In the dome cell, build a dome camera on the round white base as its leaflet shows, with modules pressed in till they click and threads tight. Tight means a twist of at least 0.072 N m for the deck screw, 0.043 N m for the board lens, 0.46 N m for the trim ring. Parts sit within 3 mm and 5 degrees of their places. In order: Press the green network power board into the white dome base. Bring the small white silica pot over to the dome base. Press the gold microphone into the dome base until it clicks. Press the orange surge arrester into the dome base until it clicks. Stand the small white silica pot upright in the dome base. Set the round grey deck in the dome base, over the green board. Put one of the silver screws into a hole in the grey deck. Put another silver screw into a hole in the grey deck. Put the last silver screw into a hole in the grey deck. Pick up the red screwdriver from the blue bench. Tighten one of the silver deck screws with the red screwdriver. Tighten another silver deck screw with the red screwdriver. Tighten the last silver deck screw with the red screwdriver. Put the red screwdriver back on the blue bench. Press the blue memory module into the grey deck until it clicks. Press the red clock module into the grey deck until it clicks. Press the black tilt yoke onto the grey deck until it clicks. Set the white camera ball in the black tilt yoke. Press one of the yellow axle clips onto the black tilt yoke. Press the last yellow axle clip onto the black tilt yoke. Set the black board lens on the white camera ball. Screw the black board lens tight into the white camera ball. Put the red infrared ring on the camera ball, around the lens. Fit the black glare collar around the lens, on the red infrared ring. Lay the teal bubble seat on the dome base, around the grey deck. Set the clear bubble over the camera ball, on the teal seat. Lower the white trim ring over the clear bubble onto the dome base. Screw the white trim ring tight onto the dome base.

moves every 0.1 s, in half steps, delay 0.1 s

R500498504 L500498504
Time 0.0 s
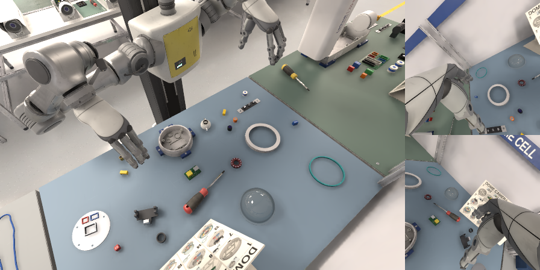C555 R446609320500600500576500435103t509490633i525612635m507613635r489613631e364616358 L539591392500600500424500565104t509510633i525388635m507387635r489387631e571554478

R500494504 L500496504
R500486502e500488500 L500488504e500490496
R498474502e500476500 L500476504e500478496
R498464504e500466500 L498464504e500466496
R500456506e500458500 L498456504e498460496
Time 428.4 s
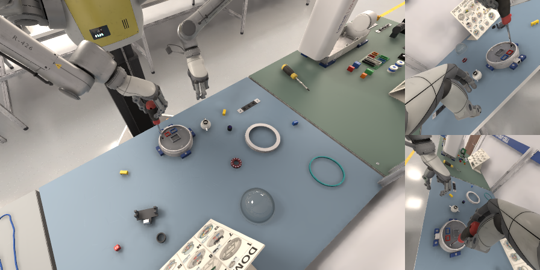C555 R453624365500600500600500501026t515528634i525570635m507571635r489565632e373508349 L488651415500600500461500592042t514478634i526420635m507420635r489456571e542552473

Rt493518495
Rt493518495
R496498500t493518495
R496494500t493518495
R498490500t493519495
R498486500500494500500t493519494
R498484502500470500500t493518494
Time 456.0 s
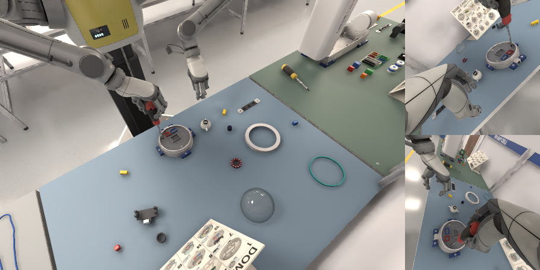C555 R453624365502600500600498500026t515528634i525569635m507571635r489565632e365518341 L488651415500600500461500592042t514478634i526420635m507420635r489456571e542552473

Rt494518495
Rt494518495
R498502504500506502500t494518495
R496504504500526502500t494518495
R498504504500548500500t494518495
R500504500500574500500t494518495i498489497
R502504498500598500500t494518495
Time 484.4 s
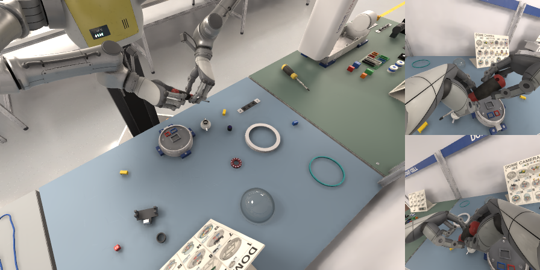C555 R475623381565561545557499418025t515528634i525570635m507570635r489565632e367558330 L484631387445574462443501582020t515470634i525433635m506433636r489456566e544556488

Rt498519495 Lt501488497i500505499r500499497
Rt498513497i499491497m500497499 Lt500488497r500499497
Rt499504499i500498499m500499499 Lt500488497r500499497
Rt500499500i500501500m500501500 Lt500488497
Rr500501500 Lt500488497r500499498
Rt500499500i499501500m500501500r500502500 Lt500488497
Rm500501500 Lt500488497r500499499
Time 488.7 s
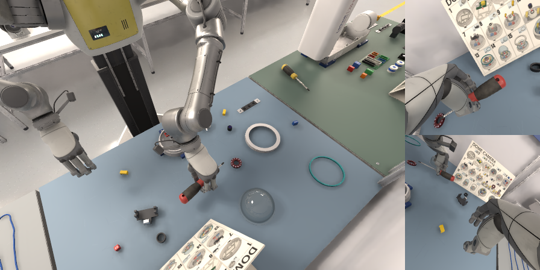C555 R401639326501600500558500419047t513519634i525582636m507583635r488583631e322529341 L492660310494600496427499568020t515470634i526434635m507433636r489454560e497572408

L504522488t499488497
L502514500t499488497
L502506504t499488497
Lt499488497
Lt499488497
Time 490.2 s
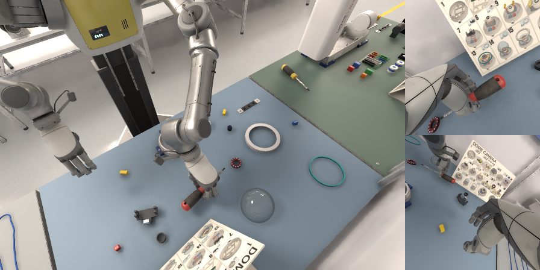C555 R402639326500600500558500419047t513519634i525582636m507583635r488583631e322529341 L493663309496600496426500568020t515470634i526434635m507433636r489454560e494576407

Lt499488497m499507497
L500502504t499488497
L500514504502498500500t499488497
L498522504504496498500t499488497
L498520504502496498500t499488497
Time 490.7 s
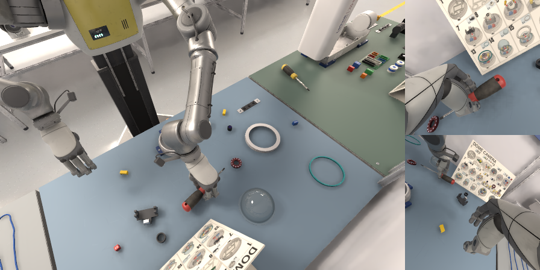C555 R402639326500600500558500419047t513519634i525582636m507583635r488583631e322529341 L494666309496600497426499567020t515470634i526434635m507433636r489454560e493577406

L498514506502496498500t499488497
L500510506t499488497
L498506506500498498500t499488497
L500502504t499488497
Lt499488497m500506498
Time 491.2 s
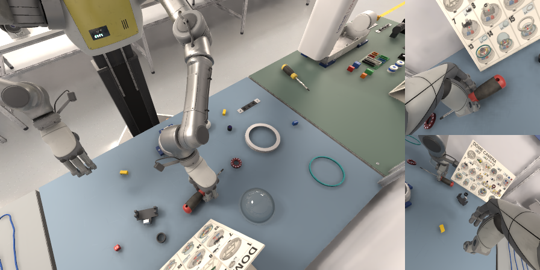C555 R402639326500600500558500419047t513519634i525582636m507583635r488583631e322529341 L493669309498600498424500565020t515470634i526434635m507433636r489454560e489580405

Lt499488497
Lt499488497
L500496506t499493498i499502499m500504498
L498496508t500499500i500501500m500501500
L496496508t500501500i500499500m500499500
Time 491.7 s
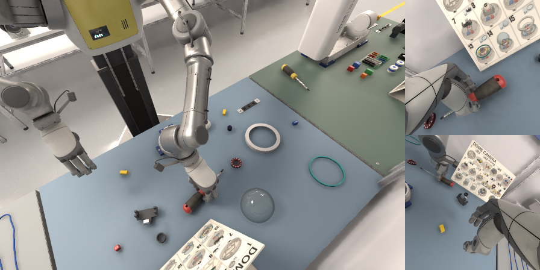C555 R402639326500600500558500419047t513519634i525582636m507583635r488583631e322529341 L493670309498600498424500565021t515470634i526433635m507433636r489454560e489581405

hold
Lt500501500i500499500m500499500
Li500498500
Lt499504500i500495500m499496499
Lt499508500i500491500m499489499r500502505
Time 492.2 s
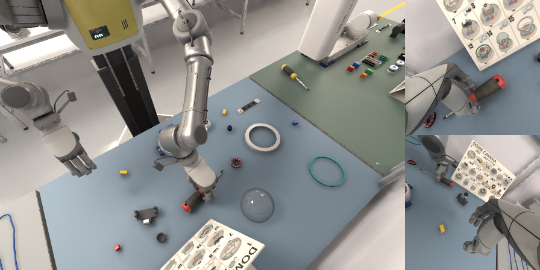C555 R402639326500600500558500419047t513519634i525582636m507583635r488583631e322529341 L493670310498600498424500565026t515473634i526431635m507431636r489454560e489580405

Li500490500m500488499r500503507
Lt499504500m500493500r500503507
Lt500500499r500501506
L500492504t500498500r500500504
L500484504
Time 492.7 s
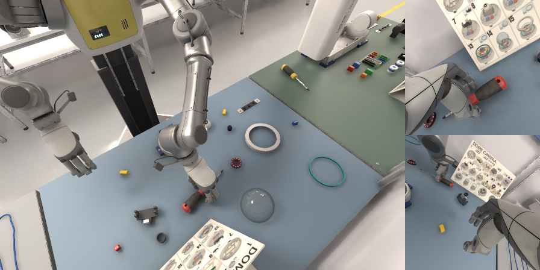C555 R402639326500600500558500419047t513519634i525582636m507583635r488583631e322529341 L493669310498600498424500565043t514479634i526421635m507420635r489457569e489580405

L500470504r500500502
L500454504r500500501
L500444504
L500450504
L500464504
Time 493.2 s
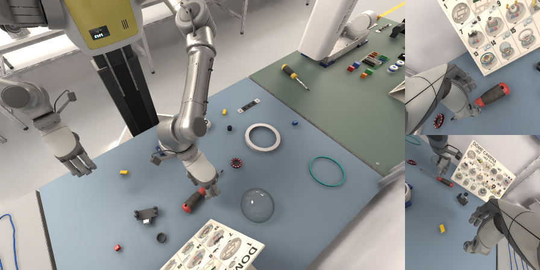C555 R402639326500600500558500419047t513519634i525582636m507583635r488583631e322529341 L493660310499600498424500565042t514478634i526420635m506420635r489457571e492574406

L500482504
hold
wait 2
Lt500501500i499499501
Lt499507501i498491502m500508496
Lt497518501i495480501m499527477
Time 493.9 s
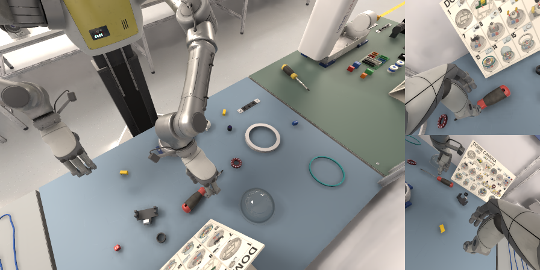C555 R402639326500600500558500419047t513519634i525582636m507583635r488583631e322529341 L493657310498600498424500565042t514478634i526419636m506420635r489457571e493571406

Lt496526499i493474499m499530460
Lt496525498i494477497m500521455
Lm500507472
Li497495498m501502485
Lm501501494
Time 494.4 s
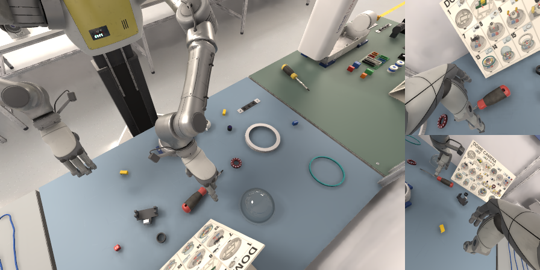C555 R402639326500600500558500419047t513519634i525582636m507583635r488583631e322529341 L493657310498600498424500565073t509509633i518389635m506452585r489457571e493571406

Lm501500496
hold
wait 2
L508496516500492500500t501496501i500507502
L516496532500480500500t501493501i500510502
L524498550500468500500t502490500i500513501
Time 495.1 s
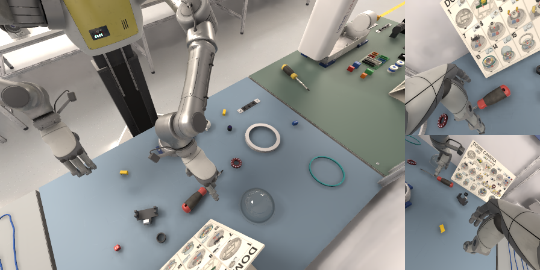C555 R402639326500600500558500419047t513519634i525582636m507583635r488583631e322529341 L493657311498600498422500563072t509509633i516389634m507453580r489457571e494570406

L532498564500458500500t502490500i500512500
L536498574502450500500t502490500i500510500
L540498578502448500500t502490500i500509500
L538498580502446500500t502489500i500510500
L540498580502446500500t502489500i500511500
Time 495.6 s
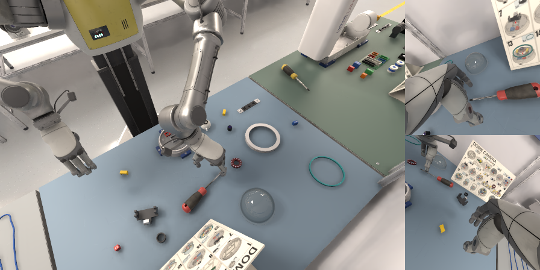C555 R402639326500600500558500419047t513519634i525582636m507583635r488583631e322529341 L501657326499600497405500530047t511494634i516408636m507453580r489457571e501565410

L540498580504446500500t502489500i500511500
L540500580504446500500t502490500i500511500
L540500580504446500500t501492500i500506499
L540500580502446500500t501493500i500506499
L540500578502446500500t499503500i500502500
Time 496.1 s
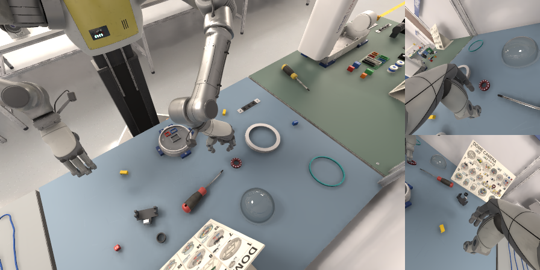C555 R402639326500600500558500419047t513519634i525582636m507583635r488583631e322529341 L512657346501600497402500482023t514478634i516424636m507453580r489457571e508564416

L540500578502446502500t500493499i501513498m500500498r500499499
L540498578502446502500t500501500i500499500m499500500r500499500
L540500580502446502500t501496500i500499500m500500501
L540500580504446502500t500497500i500500501m500500501r500500501
L540500580504446502500t501482496i502518495m500500497r500500498
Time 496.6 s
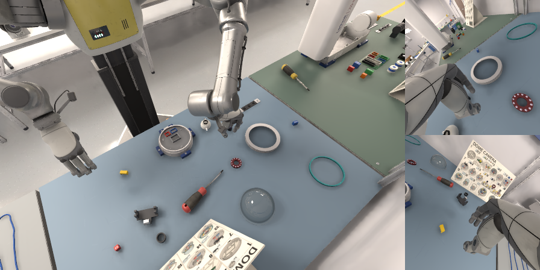C555 R402639326500600500558500419047t513519634i525582636m507583635r488583631e322529341 L522657366501600498422499438018t514474634i517428635m506453580r489456571e518565425

L540500580502446500500t500500501i499499500m500500499r500501500
L540500580502446500500t500499500i500498500
L540500580502446502500t499507502i499488503m500500502
L540498580500446502500i499495501
L540500580500446502500
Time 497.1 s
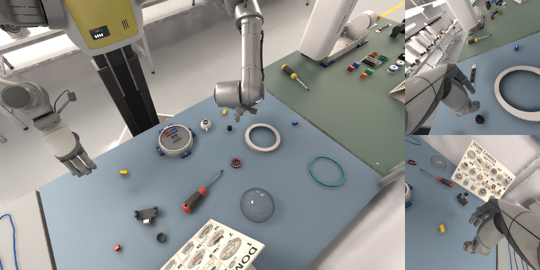C555 R402639326500600500558500419047t513519634i525582636m507583635r488583631e322529341 L533657386501600500459500409011t515469634i517431635m507453580r489457571e528567437

L540500578500446502500t500501500
L540500576502448502500
L538498574502450502500
L532500566500456502500
L528500558500462500500
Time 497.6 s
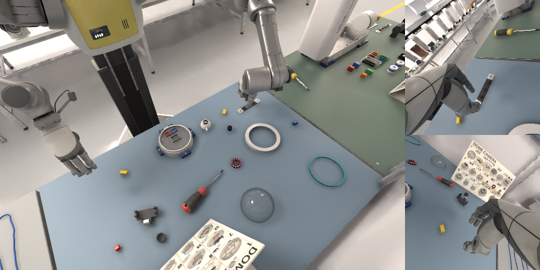C555 R402639326500600500558500419047t513519634i525582636m507583635r488583631e322529341 L543657406501600500506500400014t515471634i516428635m507453580r489457571e537569454

L522498546500470500500
L516498536500476500500
L510498522500484500500
L506498514500490500500
L502498508
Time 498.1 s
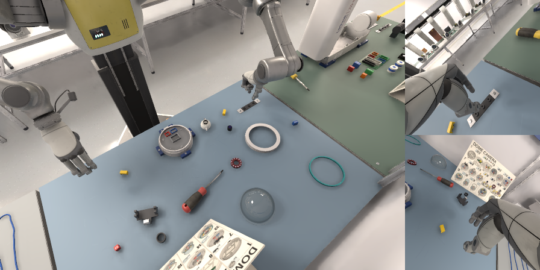C555 R402639326500600500558500419047t513519634i525582636m507583635r488583631e322529341 L549657417500600500532500405014t515471634i516428635m507453580r489457571e541570465

hold
hold
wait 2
L496500500
hold
hold
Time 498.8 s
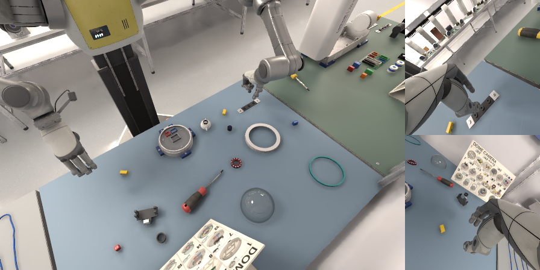C555 R402639326500600500558500419047t513519634i525582636m507583635r488583631e322529341 L549657417500600500534500406014t515471634i516428635m507453580r489457571e541570465

hold
B502500500
B509502500
B518504500
B528505500
B536506501
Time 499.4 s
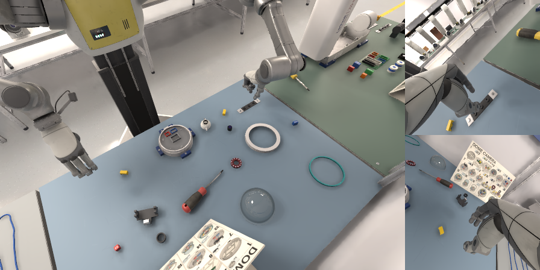C555 R404638324501600500558500419047t513519634i525582636m507583635r488583631e325529338 L551657415501600500534499406014t515471634i516428635m507453580r489457571e544570462

L502502498 B542508501
R500498502 B546509501
B550509501
B550509501
B548509501
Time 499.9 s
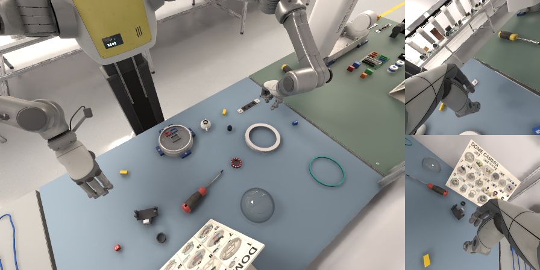C555 R421639308500600500558500419047t513519634i525582636m507583635r488583631e342529322 L568658399500600500534500406014t515471634i516428635m507453580r489457571e560570447

B545509501
B540508500
B532506500
B523504501
B514502501
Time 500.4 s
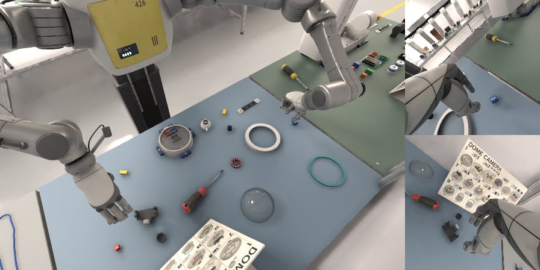C555 R438639292500600501558500419047t513519634i525582636m507583635r488583631e358529306 L585658383500600500534500406015t515471634i516428635m507453580r489457571e576570432

hold
hold
hold
hold
hold
